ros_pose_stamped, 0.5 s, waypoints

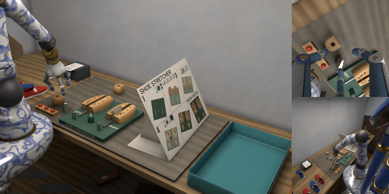R 386 96 112, 22 4 -98, 51 -85 8, 69, tips 0 -42 147, 37 21 147, -37 22 147. Base. Camera -500 -1003 754, 74 50 -45, 57 -82 3
pose: {position: {x: 0.3855, y: 0.0955, z: 0.1117}, orientation: {x: 0.957, y: 0.269, z: 0.111, w: 0.010}}
gripper: {position: 0.0692}
thumb: {thumb_x: 0.0000, thumb_y: -0.0425, thumb_z: 0.1469}
index: {index_x: 0.0368, index_y: 0.0214, index_z: 0.1470}
middle: {middle_x: -0.0368, middle_y: 0.0217, middle_z: 0.1465}
base: {forward: 0.0000, left: 0.0000, turn_left: 0.000}

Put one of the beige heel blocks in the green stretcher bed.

pose: {position: {x: 0.3815, y: 0.1296, z: 0.0769}, orientation: {x: 0.951, y: 0.297, z: 0.087, w: 0.017}}
gripper: {position: 0.0694}
thumb: {thumb_x: 0.0000, thumb_y: -0.0424, thumb_z: 0.1461}
index: {index_x: 0.0366, index_y: 0.0214, index_z: 0.1470}
middle: {middle_x: -0.0369, middle_y: 0.0218, middle_z: 0.1464}
